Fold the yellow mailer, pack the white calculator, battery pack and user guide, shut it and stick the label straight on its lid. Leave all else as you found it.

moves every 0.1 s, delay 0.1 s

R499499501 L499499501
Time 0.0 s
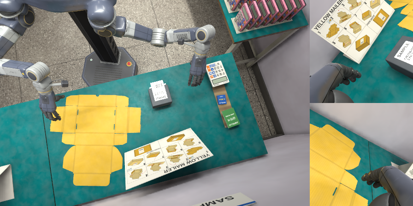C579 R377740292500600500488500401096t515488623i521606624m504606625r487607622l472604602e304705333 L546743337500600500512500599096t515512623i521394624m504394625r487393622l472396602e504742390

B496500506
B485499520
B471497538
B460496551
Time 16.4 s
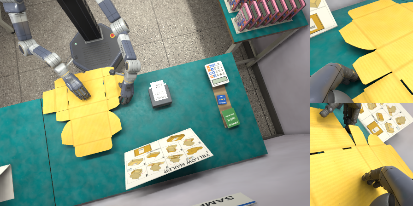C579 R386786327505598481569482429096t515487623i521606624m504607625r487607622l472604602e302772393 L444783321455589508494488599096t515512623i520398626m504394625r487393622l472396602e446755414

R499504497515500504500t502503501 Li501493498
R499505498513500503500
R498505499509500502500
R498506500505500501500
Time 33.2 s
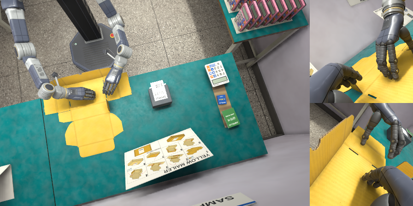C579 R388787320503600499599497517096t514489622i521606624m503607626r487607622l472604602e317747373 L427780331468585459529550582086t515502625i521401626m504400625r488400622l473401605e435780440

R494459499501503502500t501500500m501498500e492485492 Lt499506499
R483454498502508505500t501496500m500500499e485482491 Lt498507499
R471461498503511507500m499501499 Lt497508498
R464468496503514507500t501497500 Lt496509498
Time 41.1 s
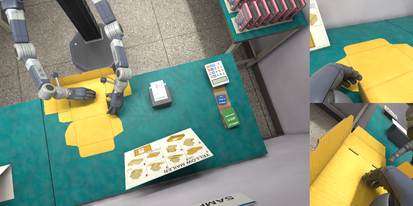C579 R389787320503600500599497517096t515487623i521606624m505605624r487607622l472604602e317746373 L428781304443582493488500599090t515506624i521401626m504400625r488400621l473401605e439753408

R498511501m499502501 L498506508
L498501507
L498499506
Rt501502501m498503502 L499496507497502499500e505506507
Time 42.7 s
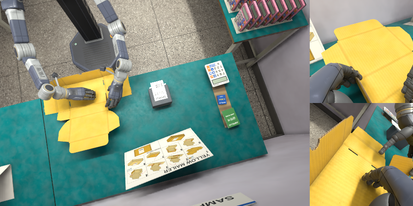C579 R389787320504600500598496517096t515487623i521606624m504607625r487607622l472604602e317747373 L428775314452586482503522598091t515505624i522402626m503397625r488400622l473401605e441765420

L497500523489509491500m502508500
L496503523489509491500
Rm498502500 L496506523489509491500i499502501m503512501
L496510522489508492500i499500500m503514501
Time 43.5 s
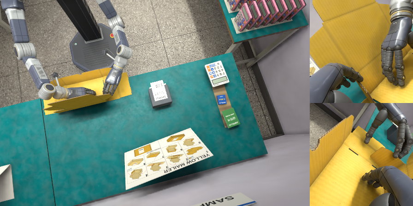C579 R389787320503600500599497517096t514487623i521606624m503608625r487607622l472604602e317746373 L427777329467585459527550582090t515506624i522405626m505396624r488400622l473401605e436779436

L497520502502502499500i499497499m501518502
Rm500499501 L497522501
R499503500501500502500m501499501 L496523500m500522503
R499482500m501498501 L496522499506502499500i498500500m500524503
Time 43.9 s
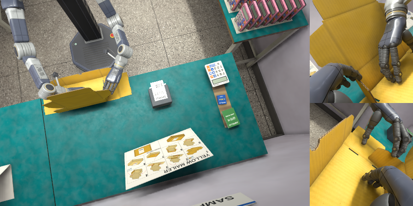C579 R388787320503600500599497516096t514487623i521606624m502609625r487607622l472604602e317746373 L428779330467582454527555579094t515506624i522400625m506393623r488400622l473401605e434781440

R495462500501502503500t502504501m502497501 Li498501501m499527503
R484453498502506504500t501499500 Lt500494501i499505501m499506502l500499500
R473459497503511506500t500497499 L495520499t500486502i499510502m498502501
R465467496503514507500e476488494 Lt500478502i499514502m498504501
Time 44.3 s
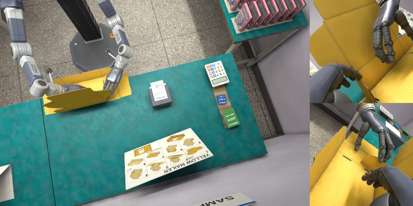C579 R382770320497600502600503508096t516489623i521606624m504606626r487607622l472604602e313741370 L428780330466582454528555578092t515500625i522399625m504388622r488400621l472401605e433781441

R461475495504515507500m500500499 Lt500480501i498515502
R459484495505516505500 Lt500489500i498511501m502512504
R460491496504517503500 Lt500503500i499502500m503512504
R462495495504517500500 Lt500517498i499498499m504527506r500507500l500505502
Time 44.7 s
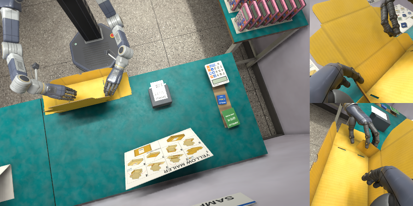C579 R367762319491599509599510487096t515488623i521606624m504606625r487607622l472604602e304739370 L428781330467582454527555579072t515482626i522410627m501380619r488400622l472401605e433781441

R464497494504517499500 Lt500523498i499490498m504528507r500499500l499500500
R466499494504517498500 Li499490498m504532507r500498500l500499499
R467500495503517497500 Lt500515498i498490498m505534506l500498499
R468500495503517496500e477509510 Lt500513498i498495499m505535505l500499500
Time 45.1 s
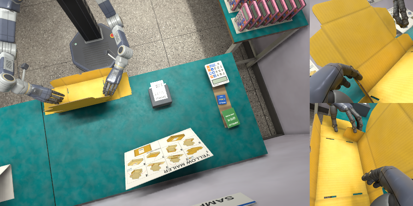C579 R351761317497599516592509462096t515488623i521606624m504606625r487607622l472604602e294743373 L427780329467582454527555579091t515498625i522400625m501384621r488400622l472401605e433781440

R474500495502514497500 Lt500513498m504534504l500499500
R487501497501508499500 L496518502507502499500t500512498i498500501m503537503
R497501498501502500500 L496519501t500511497i498502501m501538502
Li498504501m499537501
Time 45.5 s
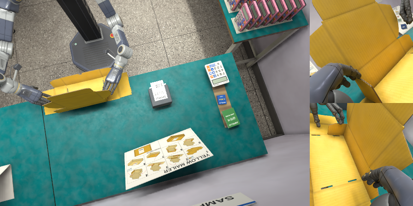C579 R342761315503598518585507447096t515488623i521606624m504606625r487607622l472604602e286746376 L427779330467582453527556578096t514505625i521395624m507392623r488400622l472400605e433781440

Li499504501
Li499504501
Li499504501m498535500
Lt501504499i499505501
Lt501503499m498536499
Lt501502500i500505501
Lt501501500i500505501m498536499
Lt501500500i500506501
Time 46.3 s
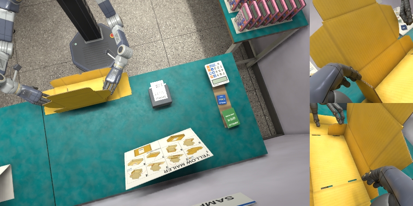C579 R342761315503598519585507448096t515488623i521606624m504606625r487607622l472604602e287746376 L427779329466581453528556578096t515509623i520399625m507395624r488400622l472400605e433781440

Lt501500500m497536499
Lt501499500
Lm497536498
Lt501498500i500506501
Lt500498501i500506502m498537498
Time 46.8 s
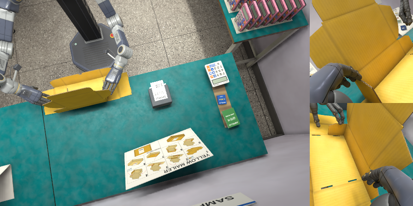C579 R342761315503598519585507448096t515488623i521606624m504606625r487607622l472604602e287746376 L427779329466581453528557578096t516508624i521400625m505395624r488400622l472400605e433781440

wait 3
Lt500499500
hold
Lm498537498
hold
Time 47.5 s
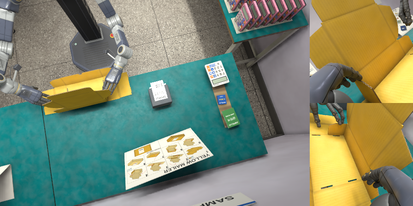C579 R342761315503598519585507448096t515488623i521606624m504606625r487607622l472604602e287746376 L426779329466581453528557577093t515506625i521401626m505395624r488400622l472400605e433781440

Li499505500
hold
hold
hold
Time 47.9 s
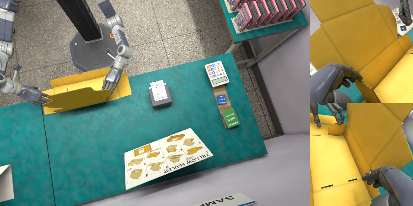C579 R342761315503598519585507448096t515488623i521606624m504606625r487607622l472604602e287746376 L426778329466581452528557577092t515506625i521402626m503395624r488400622l472400605e433781440

Li499503501
Li499502501
hold
hold
hold
Li500502500
hold
Li499501500m500536498
Li499501500
hold
hold
Li499501500
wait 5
Li499500501
hold
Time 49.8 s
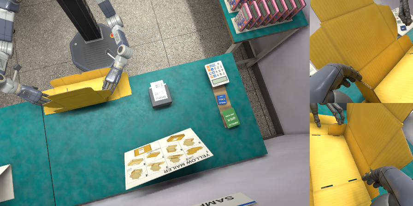C579 R342761315503598519585507448096t515488623i521606624m504606625r487607622l472604602e287746376 L426779329466581452528557577092t515506625i521401625m504395624r488400622l472400605e433781440

hold
hold
Li500502500
hold
Li500502499
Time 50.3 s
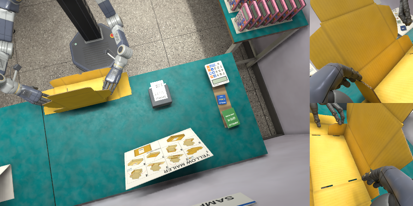C579 R342761315503598519585507448096t515488623i521606624m504606625r487607622l472604602e287746376 L426779329466581452528557577093t515506625i521400626m504395624r488400622l472400605e433781440

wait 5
Li500501501
hold
hold
hold
hold
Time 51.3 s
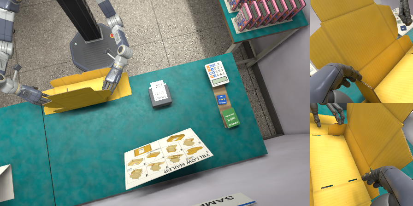C579 R342761315503598519585507448096t515488623i521606624m504606625r487607622l472604602e287746376 L426779329466581453528557577093t515506625i521401625m504395624r488400622l472400605e433781440

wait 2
Li499501501
hold
Li499502500
Rt502502501i500501500
Rt525517503i501508497m500506500r500502499
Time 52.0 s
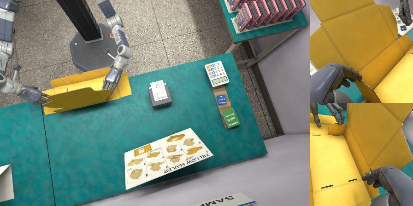C579 R342761315503598519585507448096t515488623i521606624m504606625r487607622l472604602e287746376 L426779329466581453528557577093t515506625i521401626m504395624r488400622l472400605e433781440

Rt553547493i503523487m500517497r499511496l498503498
Rt556575474i505531479m500531490r497525488l495507495
Rt527588456i505528478m500537481r496528484l491514489
Rt488573458i503517484m500524485l490516486
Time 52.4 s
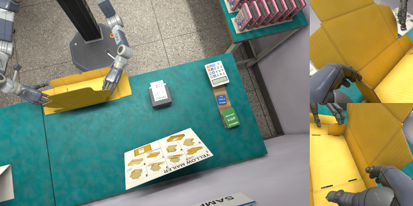C579 R342761315503598519585507448071t576545609i525630610m504631619r486625614l469607601e287746376 L426779329466581452528557577093t515506625i521401625m504395624r488400622l472400605e433781440

Rr498510492l493511489
Rt483517491i500503496m500504496r499506494l497504495
Rt494501502i501499501m500486510r499499500l499500499
Rt495491511i502487511m501436520r502462517l501485510
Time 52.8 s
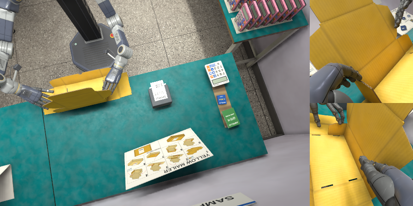C579 R342761315503598519585507448027t558602576i526639602m504649606r483638604l461619591e287746376 L427779329466581452528557577093t515506625i521401625m504395624r488400622l472400605e433781440

R502500500t488484516i503481514m501398490r505413502l509444511
Rt480479516i502480513m501413447r507406459l516421482
Rt481487507i501488506m501457440r505441441l513440456
Rt488492502l510476455
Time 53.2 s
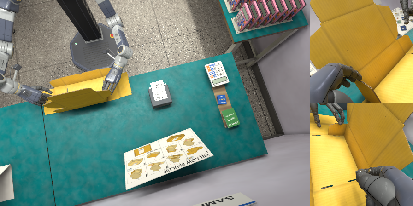C579 R342760315503598519585507448000t537582595i529612621m505540574r490537576l475539579e287746376 L426779329466581452528557577093t515506625i521401625m504395624r488400622l472400605e433781440

Rt495498500i500498500r500500486l503498477
Rt499497501i500499500m500500497r500501494
R496503497501503500500t500498500i501502499r500501496l500501497
R482510492502510499500i501503498r500501497
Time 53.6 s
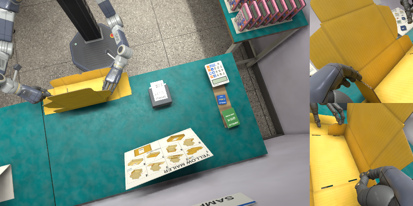C579 R342761315503598519585507447000t533579595i528606624m506540564r490537561l478537556e287746376 L426779329466581452528557577093t515506625i521401625m504395624r488400622l472400605e433781440

R472517487503515497500i501504497 Li500502501
R472520482504516496500i500503498
R480521478505515494500i500503498
R492523475505513490500i500504497
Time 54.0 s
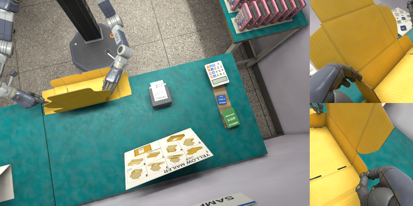C579 R331769308515596523570506429000t533578594i528606624m506540564r490538559l478538555e283750379 L426779329466581453528557577093t515506625i521401626m504395624r488400622l472400605e433781440

R504523474504510489500i501504497
R516521476504507490500i501504497
R523516482502504492500i501504497
R527511494i500504497 Li499502500
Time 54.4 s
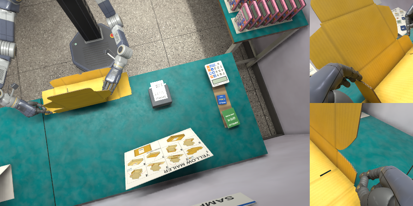C579 R335777299531591527563501422000t533578594i528606624m506540564r490538559l478538555e288749378 L426779329466581453528557577093t515506625i521401626m504395624r488400622l472400605e433781440

R522506506498500501500i500504497
R508502518497500504500i500504497e491518513
R499500525496500505500i501504497e484521519
R499500528496500506500i501504497e486521520
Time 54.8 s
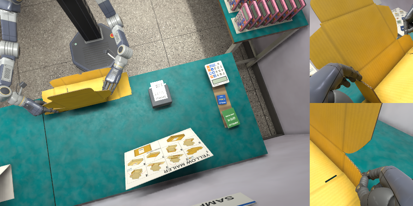C579 R341779303530593523562500422000t533578594i528607624m506540564r490538559l478538555e290754379 L426779329466581452528557577093t515506625i521401625m504395624r488400622l472400605e433781440

R505499528494500508500i501503497
R510498527492500511500i501503497
R516498525490500513500i501502497
R521498522489499514500i501501498
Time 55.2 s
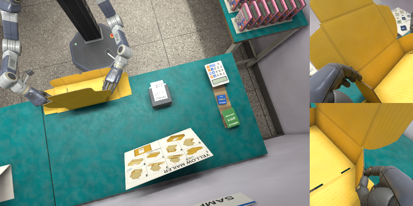C579 R343779314517598513562500421000t533578594i528610621m506540564r490538559l478538555e285762388 L427779329466581452528557577092t515506625i521401625m504395624r488400622l472400605e433781440

R524498518490499512500
R526500513491500506500i501501499 Li500501500
R527503508492500501500i502503499
R529505503492499497500i503503499
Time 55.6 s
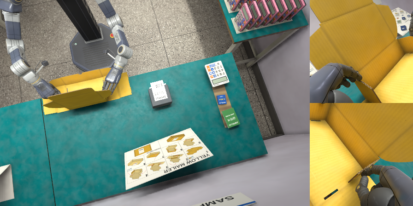C579 R352778321503600498561496421000t533578594i527610620m506540564r490538559l478538555e287766390 L427779329466581452528557577092t515506625i521401625m504395624r488400622l472400605e433781440

R528506497492499495500
R526506491493499494500e506505504
R523506486493500494500i501501500
R519505481493500494500i501500500
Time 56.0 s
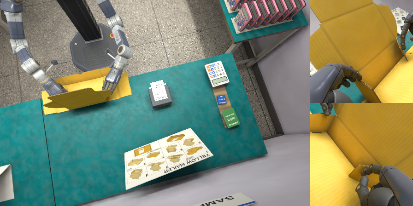C579 R363780318510599486561483423000t533578594i530612619m506540564r490538559l478538555e291769392 L427779329466581453528557577093t515506625i521401625m504395624r488400622l472400605e433781440

R514499485495500496500
R507486498500500500500i500499501
R499473509504499503500i500501501
R490466513505495504500
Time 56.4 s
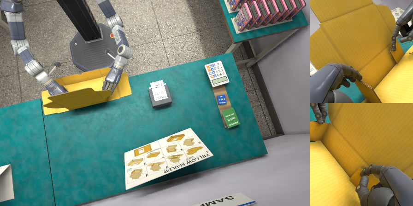C579 R368775316513598484561479424000t533578594i530610621m506540564r490538559l478538555e293767389 L427779329466581452528557577093t515506625i521401625m504395624r488400622l472400605e433781440

R480468515505491504500i499498501
R467477518504486505500i499499500 Li499501501
R459486520504483504500i499500500
R455493520503481502500e471498511
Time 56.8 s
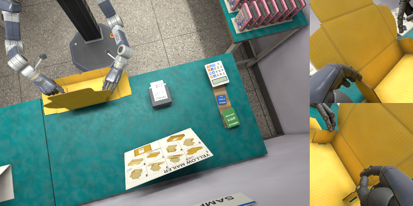C579 R357765323509599490573487433000t533578594i529609622m506540564r490538559l478538555e288762387 L426779329466581453528557577093t515506625i521400626m504395624r488400622l472400605e433781440

R461497516502483501500 Li499502500
R479500508501491501500
hold
Lm499536499
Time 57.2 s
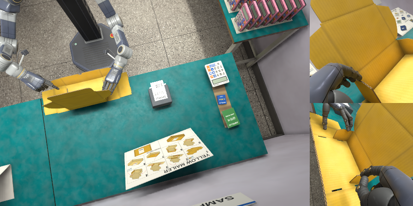C579 R344763329509599494585489448000t533578594i529610622m506540564r490538559l478538555e279762391 L426779329466581453528557577093t515506625i521401625m504395624r488400622l472400605e433781440

hold
Li500502500
hold
R500501499
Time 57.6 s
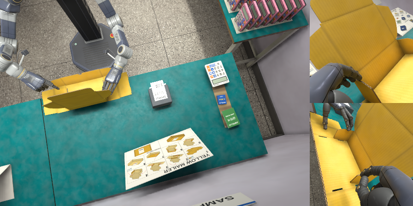C579 R344764329509599494585489448000t533578594i529610622m506540564r490538559l478538555e279762391 L426779329466581453528557577093t515506625i521401625m504395624r488400622l472400605e433781440

hold
R501501499
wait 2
R483502514496496500500
R464503529492492499500
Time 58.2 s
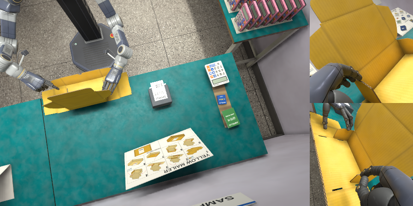C579 R344764328509599494585489448000t533578594i529610622m506540564r490538559l478538555e279762391 L426779329466581453528557577093t515506625i521401625m504395624r488400622l472400605e433781440

R457506534490489498500
R461512532489487499500
R474520524488486500500
R487528515489486500500 Lm500536498
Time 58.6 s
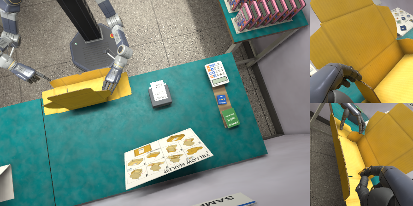C579 R327767341513597481591481463000t533578594i529610622m506540564r490538559l478538555e274773409 L426779330466581453528557577093t515506625i521401625m504395624r488400622l472400605e433781440

R496536506493490500500 Li499502501
R501540497497495500500
R504536487e507506509
R505527479
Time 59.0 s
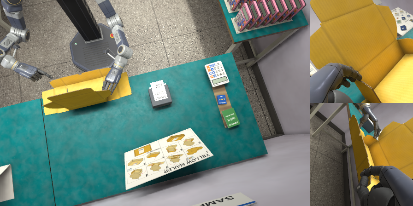C579 R324781344517594472595477480000t533578594i529610622m506540564r490538559l478538555e281781422 L426779329466581453528557577093t515506625i521400625m504395624r488400622l472400605e433781440

R505509474502501501500
R507494472504502501500 Lm499537498
R511488473505503501500
R516489475506503502500
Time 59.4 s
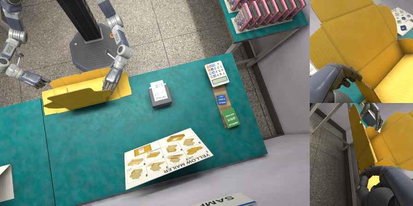C579 R326786334516595475595478478000t533578594i529610622m506540564r490538559l478538555e278778415 L426779329466581453528557577093t515506625i521401626m504395624r488400622l472400605e433781440

R521489479508504503500 Li500502500
R525489483510504505500
R528488489511503507500i499501499
R530487495511501509500
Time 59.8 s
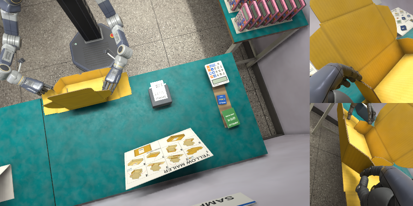C579 R335781325509599488595488470000t533578594i529609622m506540564r490538559l478538555e278766395 L426779329466581453528557577093t515506625i521401625m504395624r488400622l472400605e433781440

R530488501510501510500i499502499 Lm500536498
R530490506507501510500
R529493511505500511500i500502499e512482480
R527496516504498511500i501502499
